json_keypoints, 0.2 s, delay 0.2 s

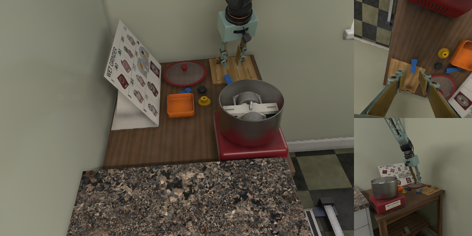R 967 424 141, 31 3 -95, -18 98 -3, 44. Camera -89 592 850, 72 6 -69, -1 -100 -10
{"arm": {"points": [930.6, 421.1, 254.9, 973.1, 392.8, 141.8, 961.3, 455.6, 139.7]}}

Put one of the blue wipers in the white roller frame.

{"arm": {"points": [928.5, 420.4, 181.9, 974.0, 392.8, 69.7, 962.1, 455.6, 67.7]}}
